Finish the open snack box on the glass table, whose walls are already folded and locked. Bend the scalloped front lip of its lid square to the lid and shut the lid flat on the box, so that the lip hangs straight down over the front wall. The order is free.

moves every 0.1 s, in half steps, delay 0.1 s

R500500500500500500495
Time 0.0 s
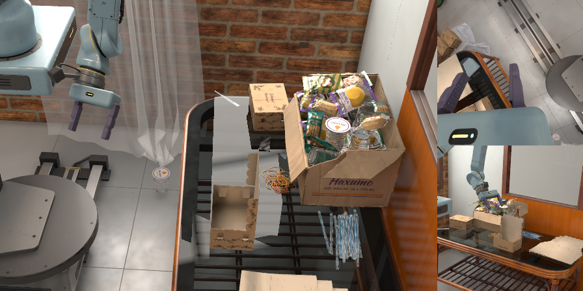C540 R432701498475569432409508541072e449584534

R518506505509498498500
R545514511523494496492
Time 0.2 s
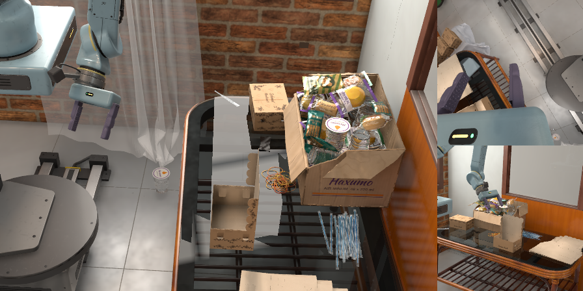C540 R433701499475570433409507541067e449584534

R560520516532492493500
R568522519533490492495
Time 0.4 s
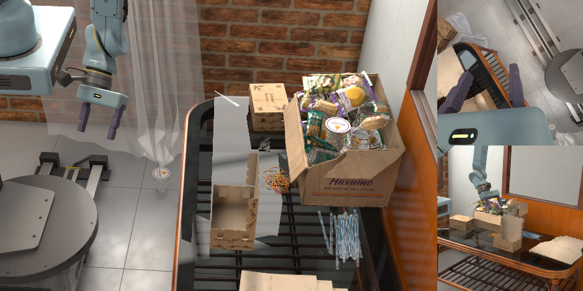C540 R439703500479577440408505539063e448583533

R568520519533490492500
R566520519534492493496
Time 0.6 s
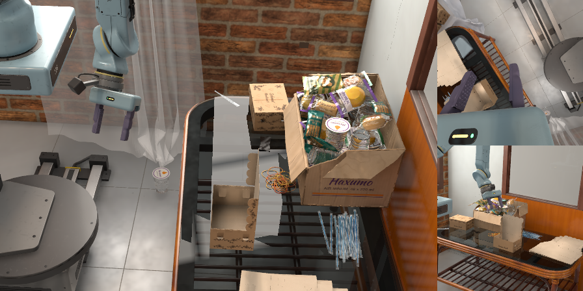C540 R446705502483584449407503536057e446581532

R564520518534492493500
R566520519536490492495
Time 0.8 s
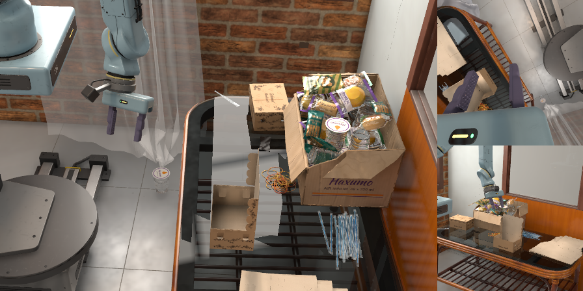C540 R453707505486590460406500533053e445581530

R568520519534490490500e478518442
R566520519533492492495
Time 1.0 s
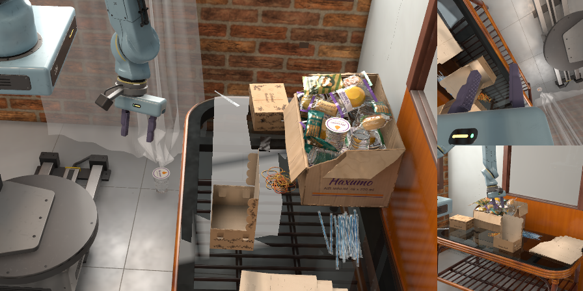C540 R461710507490595472404499529048e443582527

R566520519534492493500
R567518520536492492495
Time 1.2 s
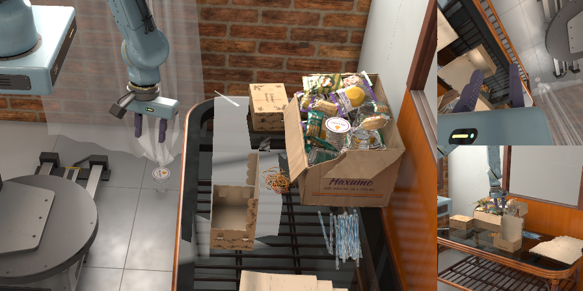C540 R468712509494598483403498526043e441585519

R567518520536492492500
R566518519534490490496
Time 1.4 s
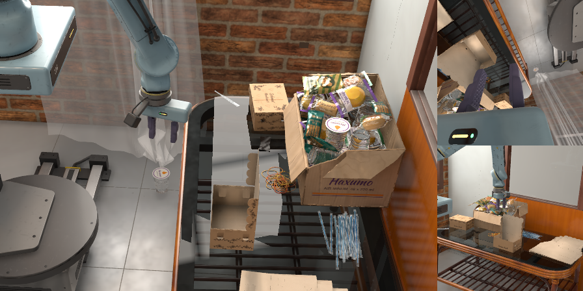C540 R475714511497600496403498523038e438590511

R574520519525490486500
R585522520511492479495
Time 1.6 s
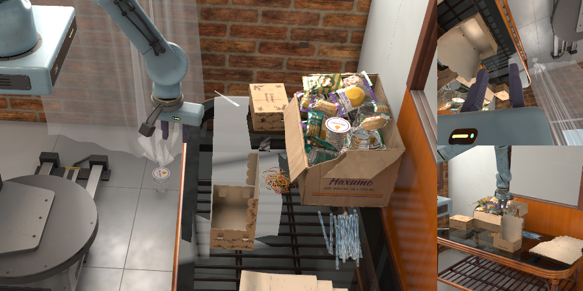C540 R483716513501600508402499518034e435597502

R595524522498494474500
R598526519492494473495
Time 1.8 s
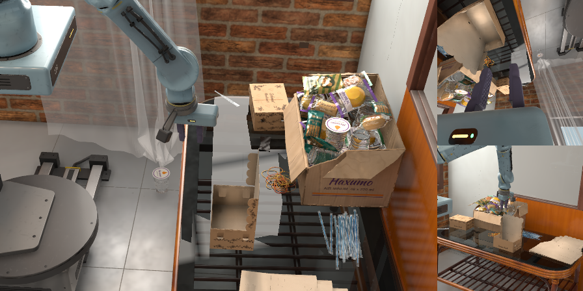C540 R493718516509599510401507516029e437603500

R601526519489494470500
R600526518487494468500
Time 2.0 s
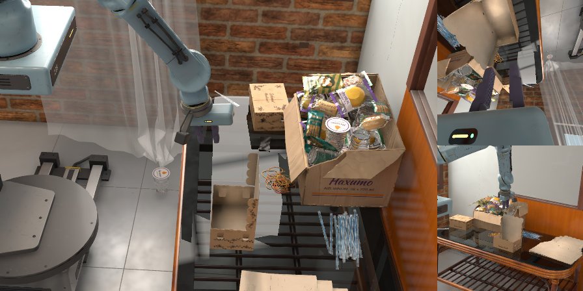C540 R504721518519598507402518513024e443606504

R593524516489494470500
R587522516490496474500
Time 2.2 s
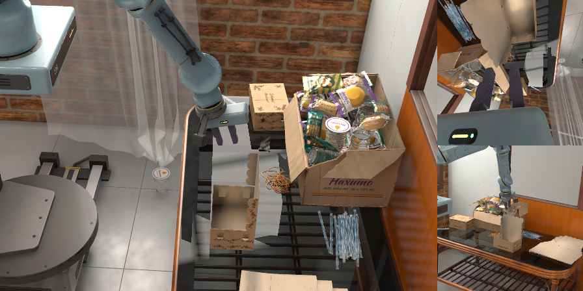C540 R515724520530595504405530509024e450608510

R580520514490496474500
R573518515490496477500
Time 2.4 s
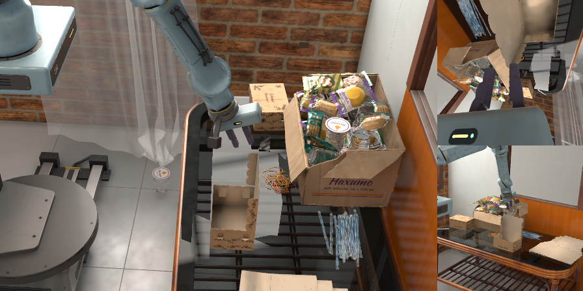C540 R524726521539592501408539507024e457610518

R562512512491496481500
R535506503495498488500
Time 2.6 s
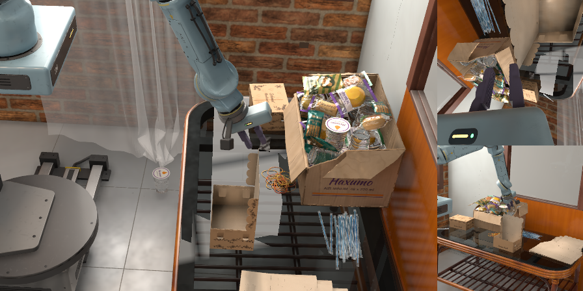C540 R532728523547588499412547504024e465612530

hold
R500500497
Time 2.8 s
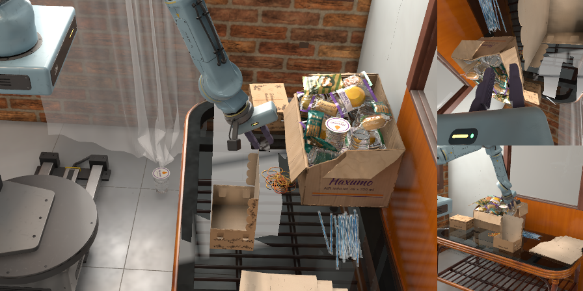C540 R535728524550587498413550502024e469614536

hold
hold
